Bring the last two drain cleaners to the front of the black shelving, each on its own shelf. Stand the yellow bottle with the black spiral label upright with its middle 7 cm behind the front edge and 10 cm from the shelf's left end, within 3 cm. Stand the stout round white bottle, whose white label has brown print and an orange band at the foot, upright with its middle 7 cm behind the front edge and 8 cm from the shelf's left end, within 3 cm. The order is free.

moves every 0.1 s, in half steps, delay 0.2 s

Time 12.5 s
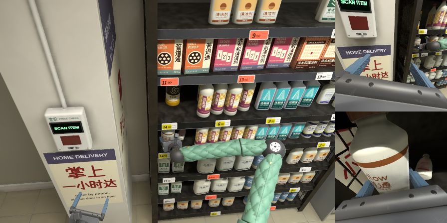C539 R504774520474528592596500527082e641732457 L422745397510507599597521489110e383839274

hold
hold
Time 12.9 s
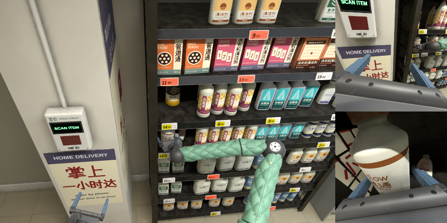C539 R503773520474527593596500527110e641732457 L422745397510507599597521489110e383839274

R502496496
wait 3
R505496478
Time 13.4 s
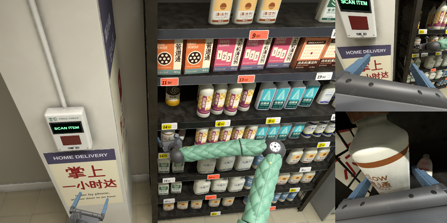C539 R503774520474527593596500527110e641732457 L422745397510507599597521489110e383839274

R513496457
R519496429
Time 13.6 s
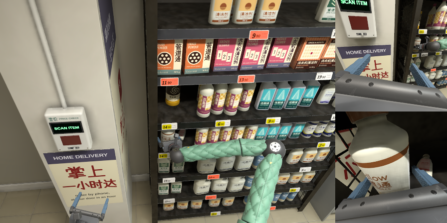C539 R504774519474527593596500527110e642732457 L422745397510507599597521489110e383839274

R523494410498502499500e510496492
R527484396498504499500
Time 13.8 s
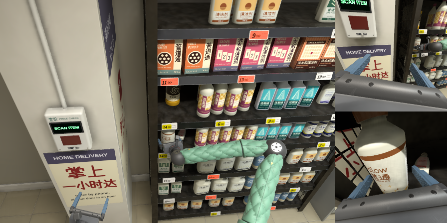C539 R505774515474527593596500527110e643732457 L422745397510507599597521489110e383839274

R529470397496508498500
R525444404495510498500
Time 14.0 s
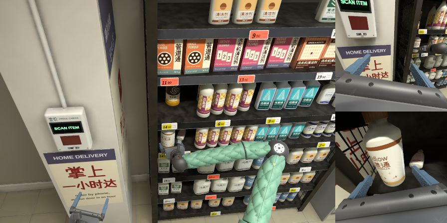C539 R507773505475528593597500526110e645732455 L422744397510507599597522489110e383840274

R520422421493512497500
R515402441492512499500e489436460
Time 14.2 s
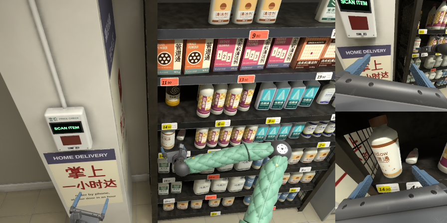C539 R510770495478529593597500523110e646730453 L422744397510507599597521489110e383840274

R508394462492512499500e486442463
R506386483492512499500e483444464
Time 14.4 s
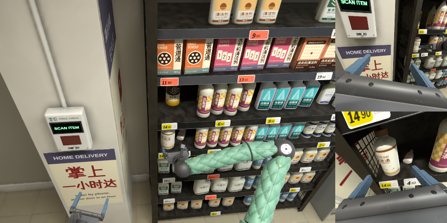C539 R513759486483532593598500518110e647721446 L422744396510507599597521489110e383840274

R503382499494512499500e479444464
R500384515494512499500e476450470
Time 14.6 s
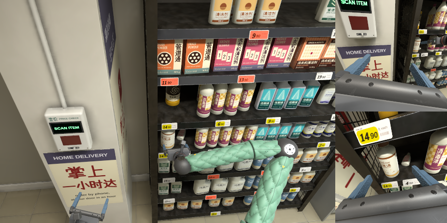C539 R513751484486534593599500515110e646718444 L422745397510507599597522489110e383840274

R500388529496512500500e472456474
R498394543496510500500e471462482
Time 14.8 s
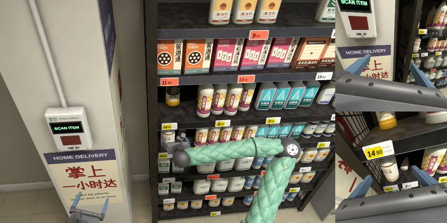C539 R513739485490537592599500511110e646713440 L422744397510507599597521489110e383839274

R496400557496508500500e467468490
R495410570498506499500e463474499
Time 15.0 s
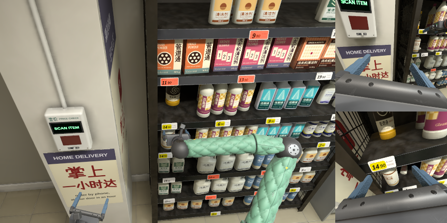C539 R513728489493539592600500507110e644708437 L422745397510507599597521489110e383840274

R496422582498504499500
R494436592500502500500
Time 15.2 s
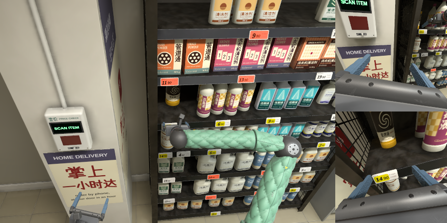C539 R512719495496541591600500505110e642705436 L422744397510507599597521489110e383839274

R495448599
R495462599
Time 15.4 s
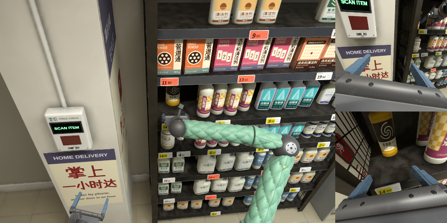C539 R512712504497542591600500503110e639703436 L422745397510507599597521489110e383839274

R498474593
R499486572
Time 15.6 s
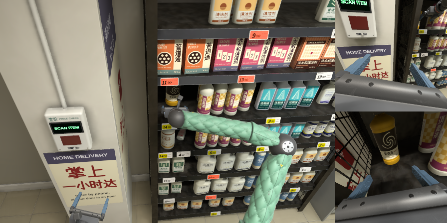C539 R511707515497542591600500503110e636703437 L422745397510507599597521489110e383839274

R499492550
R500494524
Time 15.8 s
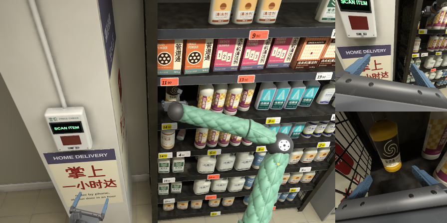C539 R511705526497541591600500503110e632703439 L422745397510507599597521489110e383839274

R500494504
hold
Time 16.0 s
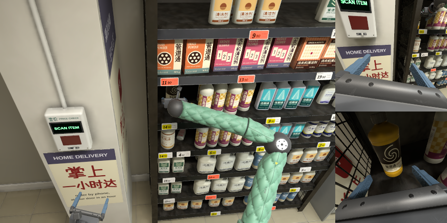C539 R511705530497541591600500503110e631704440 L422745397510507599597521489110e383839274

hold
hold
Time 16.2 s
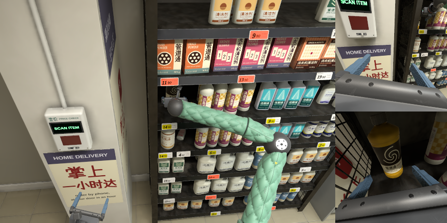C539 R511705530497541591600500503110e631704440 L422744397510507599597521489110e383839274

hold
R502498496
R500498496
R500498496
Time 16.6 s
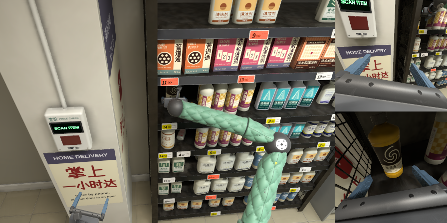C539 R511705529497541591600500503110e631704440 L422745397510507599597521489110e383839274

hold
hold
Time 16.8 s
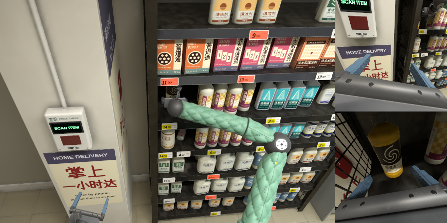C539 R510705529497541591600500503110e631704440 L422745397510507599597521489110e383839274

hold
R503496517
R506496540e479512521
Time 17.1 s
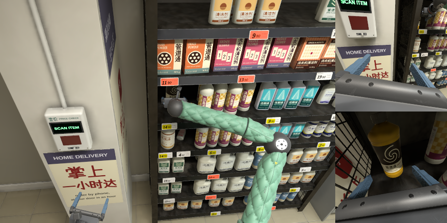C539 R510705529497541591600500503110e631704440 L422745397510507599597521489110e383839274

R506498564
R503500576
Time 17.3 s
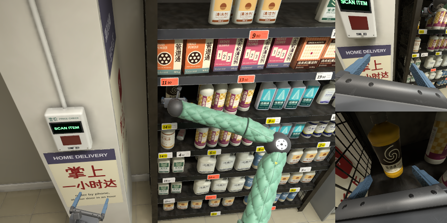C539 R511705530497541591600500503110e631704441 L422744397510507599597521489110e383839274

R501496575502500501500
R498494563
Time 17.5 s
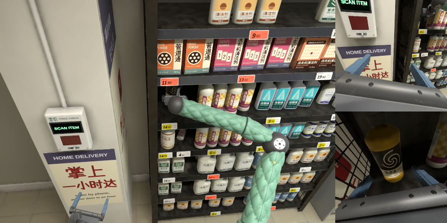C539 R511705539497541591600500503110e629706444 L422745397510507599597521489110e383839274

R499492550
R500496535
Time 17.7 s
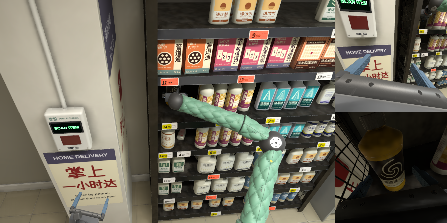C539 R511706545497541591600500503110e627707445 L422745397510507599597521489110e383839274

R502496516
R501496503
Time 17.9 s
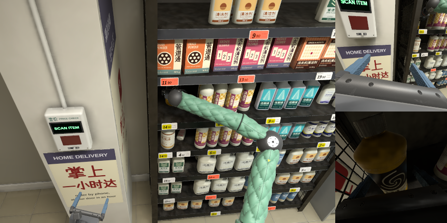C539 R511705551497541591600500503110e625707446 L422745397510507599597521489110e383839274

hold
R500496496500500500463
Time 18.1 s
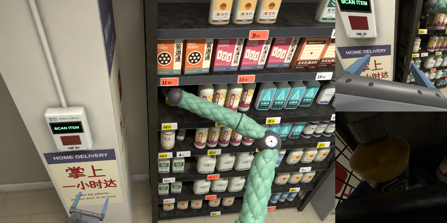C539 R511705554497541591600500503110e624707447 L422745397510507599597521489110e383839274

hold
hold
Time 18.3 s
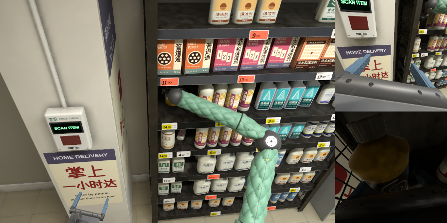C539 R511705554497541591600500503110e624707447 L422744397510507599597521489110e383839274

hold
hold
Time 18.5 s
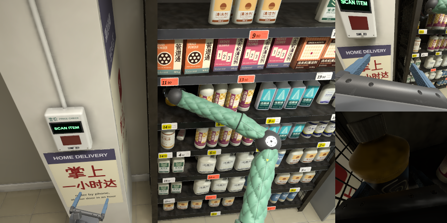C539 R511705554497541591600500503088e624707447 L422744397510507599597521489110e383839274

hold
R502488495
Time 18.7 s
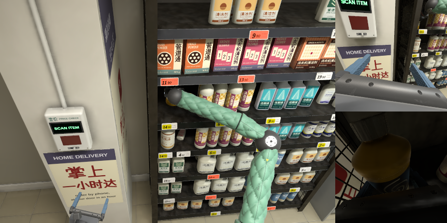C539 R511705554497541591600500503082e624707447 L422745397510507599597521489110e383839274

R501482487
R500480465
R497480437
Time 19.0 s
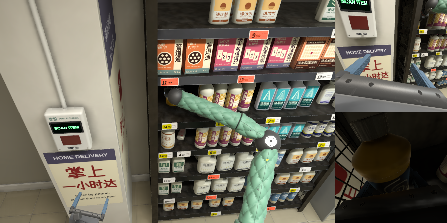C539 R511705554497541591600500503082e624707447 L422745397510507599597521489110e383839274

R497484413
R497486404e513492486
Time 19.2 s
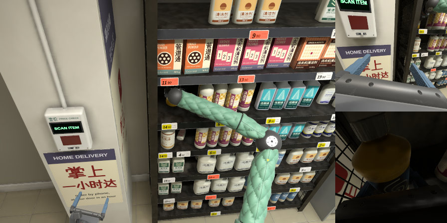C539 R511705551497541591600500503081e625707446 L422745397510507599597521489110e383839274

R497488400
R497492404
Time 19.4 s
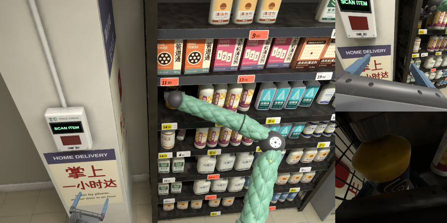C539 R511704542497541591600500503081e627705444 L422744397510507599597522489110e383839274

R496492415
R498494431
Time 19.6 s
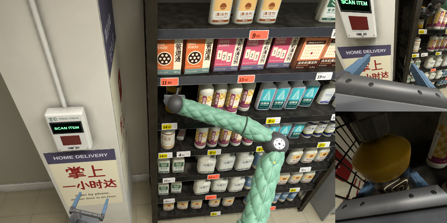C539 R510703532497541591600500503081e630705442 L422744397510507599597521489110e383839274

R498500455
R499508478
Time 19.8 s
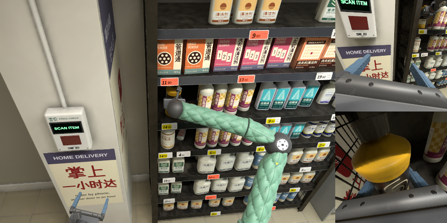C539 R510703524497541591600500503081e632703439 L422744397510507599597521489110e383839274

hold
hold
